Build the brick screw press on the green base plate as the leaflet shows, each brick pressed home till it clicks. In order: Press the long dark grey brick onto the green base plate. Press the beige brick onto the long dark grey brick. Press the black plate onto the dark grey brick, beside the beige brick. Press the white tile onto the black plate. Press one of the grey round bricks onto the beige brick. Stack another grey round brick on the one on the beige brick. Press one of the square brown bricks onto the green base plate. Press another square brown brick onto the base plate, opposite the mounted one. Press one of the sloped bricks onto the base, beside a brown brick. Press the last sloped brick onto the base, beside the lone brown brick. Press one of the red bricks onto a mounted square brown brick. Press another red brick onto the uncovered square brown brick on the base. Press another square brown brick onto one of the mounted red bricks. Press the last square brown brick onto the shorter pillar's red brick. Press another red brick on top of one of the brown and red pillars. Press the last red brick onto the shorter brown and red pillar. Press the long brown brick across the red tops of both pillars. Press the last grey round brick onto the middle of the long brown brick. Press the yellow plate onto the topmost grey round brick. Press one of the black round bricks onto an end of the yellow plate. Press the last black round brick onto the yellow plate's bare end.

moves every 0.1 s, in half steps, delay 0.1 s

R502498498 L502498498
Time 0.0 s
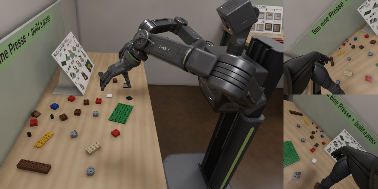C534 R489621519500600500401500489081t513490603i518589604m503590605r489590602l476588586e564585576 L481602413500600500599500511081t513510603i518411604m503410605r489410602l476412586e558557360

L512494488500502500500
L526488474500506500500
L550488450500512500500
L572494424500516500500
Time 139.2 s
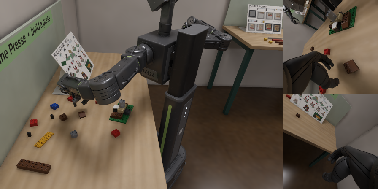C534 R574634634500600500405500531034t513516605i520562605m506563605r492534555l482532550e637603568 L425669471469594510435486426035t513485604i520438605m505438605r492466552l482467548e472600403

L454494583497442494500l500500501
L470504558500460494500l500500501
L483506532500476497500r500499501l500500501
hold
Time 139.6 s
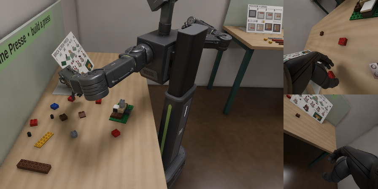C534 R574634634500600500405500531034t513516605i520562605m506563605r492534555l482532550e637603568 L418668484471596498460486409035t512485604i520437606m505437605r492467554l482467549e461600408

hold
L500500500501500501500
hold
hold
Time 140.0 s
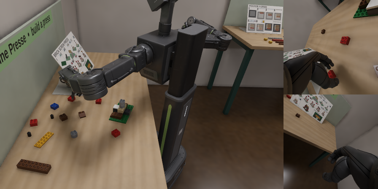C534 R574634634500600500405500531034t513516605i520562605m506563605r492534555l482532550e637603568 L417668484471596498462487408035t512485604i520437606m505437605r492466555l482467550e460600409

hold
B498498506
B494493517
B490487531
B486482543
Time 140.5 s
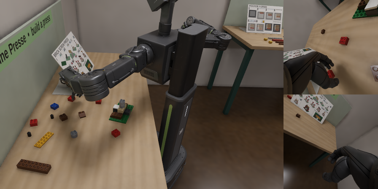C534 R572634635500600500404500529034t513516605i520562605m506563605r492534555l482532550e637603571 L419669482471596498464487408035t512485604i520437606m505437605r492466555l482467550e464600407

B483478553
B480474562
B478471569
B477469575
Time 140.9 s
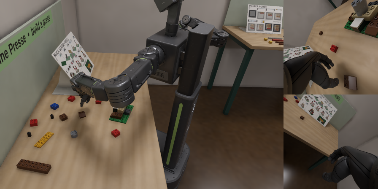C534 R565634641500600500401500514034t513516605i520562605m506563605r492534555l482532550e637603587 L435669467472596494478487403035t512485604i520437606m505437605r492466555l482467550e490600400

B476467579
B476466580
B476467578
B477469575
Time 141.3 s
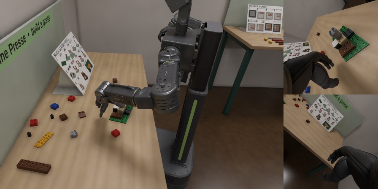C534 R550634648500600500400500491034t513516605i520562605m506563605r492534555l482532550e633603612 L463668449474596487501487401035t512485604i520437606m505437605r492466555l482467550e532600396

B478471570
B480474563
B483478553
B487482542
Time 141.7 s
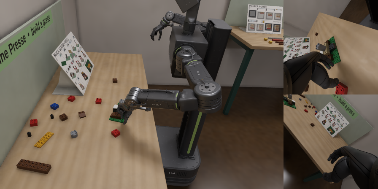C534 R536634652500600500404500471034t513516605i520562605m506563605r492534555l482532550e624603633 L491668439477596482521487403035t512485604i520437606m505437605r492466555l482467550e569600401

B490487531
B494493518
hold
hold
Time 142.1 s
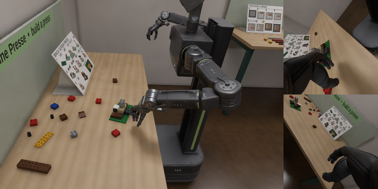C534 R529634653500600500407500462034t513516605i520562605m506563605r492534555l482532550e619603643 L505668437479596480530487406035t512485604i520437606m505437605r492466555l482467550e587600407

L498502498
hold
hold
hold
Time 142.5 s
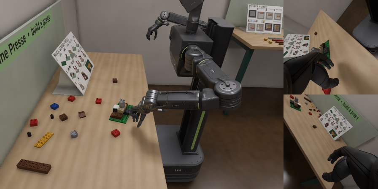C534 R528634652500600500407500462034t513516605i520562605m506563605r492534555l482532550e618603643 L505669437479596480530487406035t512485604i520437606m505437605r492466555l482467550e586600406

hold
L482488505500486498500t500502500i500498500m500498500
L463476512502470496500t500504500i500495500m500495500
L435468523504450494500t500504500
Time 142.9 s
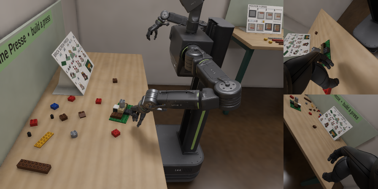C534 R529634652500600500407500462034t513516605i520562605m506563605r492534555l482532550e619603643 L503668437480596479533487407037t512485604i520436606m505436605r492466555l482467550e586600406

L413468530504438492500
L400474535506428492500
L392478535506424492500
L390484537508422494500
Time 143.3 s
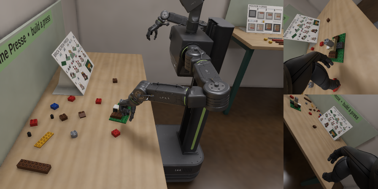C534 R529634652500600500407500462034t513516605i520562605m506563605r492534555l482532550e619603643 L490663441493597477563486423044t512489604i520432606m505432605r492466555l482467550e575601405

L388488537508422496500
L388492537508422498500
L388496535508422498500e377510532
L388498535510422498500e380506540
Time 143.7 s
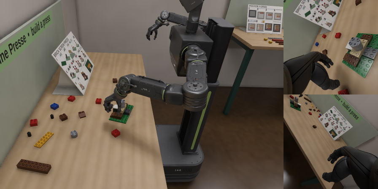C534 R528634652500600500407500462034t513516605i520562605m506563605r492534555l482532550e619603643 L472661447507598481589486457044t512489604i520432606m505432605r492466555l482467550e556604407

L390502535510424500500
L392506535510424502500
L392512535510424502500
L393516533510422502500
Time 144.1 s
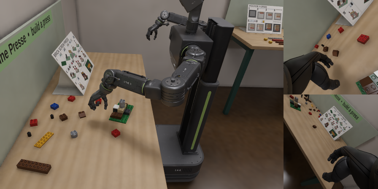C534 R528634652500600500407500462034t513516605i520562605m506563605r492534555l482532550e619603643 L454662454514599492599486497044t512489604i520432606m505432605r492466555l482467550e536605414

L397522533508424504500
L413524528506432504500
L431526523504444506500e435516565
L455524514504460504500e454508548
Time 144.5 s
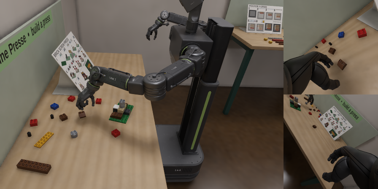C534 R528634652500600500407500462034t513516605i520562605m506563605r492534555l482532550e619603643 L438665459515599504592485537044t512489604i520432606m505432605r492466555l482467550e520609426

L470520507502474504500e472510533
L486514503500486502500e485506519
L494506500500492502500
L500502500
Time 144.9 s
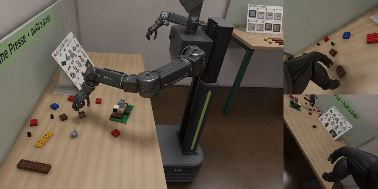C534 R528634652500600500407500462034t513516605i520562605m506563605r492534555l482532550e619603643 L432668461513599507585486550044t512489604i520432606m505432605r492466555l482467550e514610433

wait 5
L502498498
hold
hold
L502500498
hold
hold
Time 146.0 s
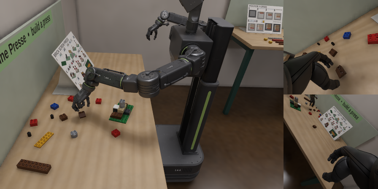C534 R528634652500600500407500462034t513516605i520562605m506563605r492534555l482532550e619603643 L432669461512599507585486551044t512489604i520432606m505432605r492466555l482467550e513610433

L494518502500502500500
L486536505500506500500
L484550505
L488550503
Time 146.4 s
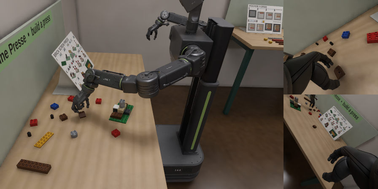C534 R528634652500600500407500462034t513516605i520562605m506563605r492534555l482532550e619603643 L431672461512599507586486549044t512489604i520432606m505432605r492466555l482467550e513612434

L494542502
L500530500
L502518500
hold
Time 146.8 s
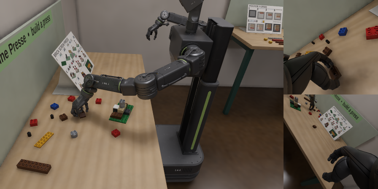C534 R528634652500600500407500462034t513516605i520562605m506563605r492534555l482532550e619603643 L430679462513599507586486549044t512489604i520432606m505432605r492466555l482467550e511615437

hold
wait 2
L500498500t500494500i500505500m500505500
L500496502500498502500
Li500505500m500505500
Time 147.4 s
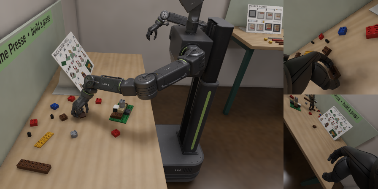C534 R528634652500600500407500462034t513516605i520562605m506563605r492534555l482532550e619603643 L430680462512599507586486549042t512488604i520433606m505434605r492466555l482467550e511616437

Lt500496500i500506500m500505500
Lt500497500i500506500m500505500
Lt500497500i500506500m500505500
Lt501495499i499504499m500502499
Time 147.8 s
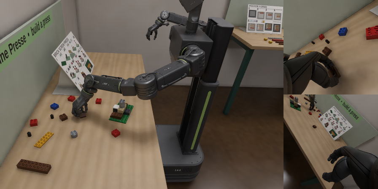C534 R528634652500600500407500462034t513516605i520562605m506563605r492534555l482532550e619603643 L429679462511599507586487549030t512483604i520440606m505440605r492466555l482467550e511616437

Lt502481495i499509497m500507497r500500498l500500499
L502492500t503468489i498515495m499513495l500500498
L504482500500502500500t504466486i498518494m499515494r500500498l501500498
L510470504500514500500t504466486i498519494m499516494r500500498l501500498
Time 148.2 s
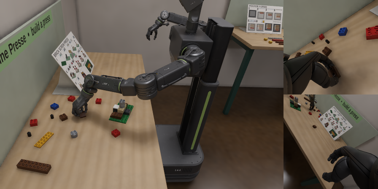C534 R528634652500600500407500462034t513516605i520562605m506563605r492534555l482532550e619603643 L429679462511599507586487549027t512481604i520442605m505441605r492466554l482467549e511616437

L518460507500530500500r500500498l501500498
L533454514500550500500m500517493r500500498l500500498e530476459
L547454520500566502500r500500498l500500498e540470448
L557456525500578502500
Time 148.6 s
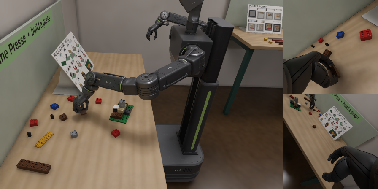C534 R528634652500600500407500462034t513516605i520562605m506563605r492534555l482532550e619603643 L432674463512599505592487537026t512480604i521442605m505441605r492466551l483467546e514613433

L563458529502582502500r500500498l500499498
L566464533502584500500
L568466533502584500500
L570472533502584502500r500499499l500499499
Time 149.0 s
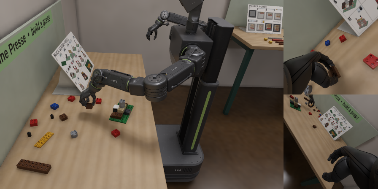C534 R528634652500600500407500462034t513516605i520562605m506563605r492534555l482532550e619603643 L441667468512599499599488494026t512480604i521442605m505441605r492466549l482466544e521609425

L572476533502584502500
L574480535502584502500
L574484535502584500500r499499499
L574490535502584500500
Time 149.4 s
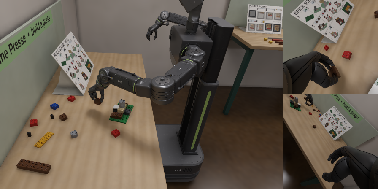C534 R528634652500600500407500462034t513516605i520562605m506563605r492534555l482532550e619603643 L452663473509599494585489449026t512480604i521442605m505441605r492465548l482465543e528608419

L574496535502586500500e516496489
L574504535504586500500
L574514533504584500500
L570526531504584498500
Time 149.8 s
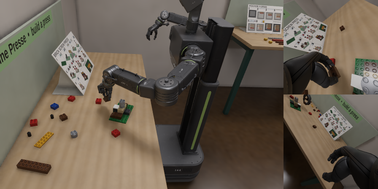C534 R528634652500600500407500462034t513516605i520562605m506563605r492534555l482532550e619603643 L464662479505599491552490415026t512480604i521442605m505441605r491465547l482465543e531608417

L563538529504584498500
L553548526502582498500
L543552520502576498500
L531548515502562498500
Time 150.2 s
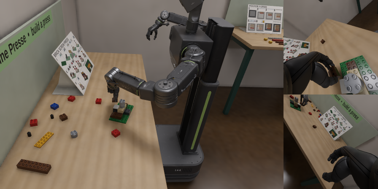C534 R528634652500600500407500462034t513516605i520562605m506563605r492534555l482532550e619603643 L474667483501600491508491401026t512480604i521442605m505441605r491465547l482465543e530611418

L518538507502546500500
L510524504502526500500t506466485r500499499
hold
L504502500500504500500
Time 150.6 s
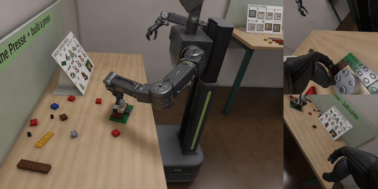C534 R528634652500600500407500462034t513516605i520562605m506563605r492534555l482532550e619603643 L478674485498600492478492403026t512480604i521442605m505441605r491465547l482465543e527615421

hold
hold
Lt504467486i496520493
L502500500498500498500
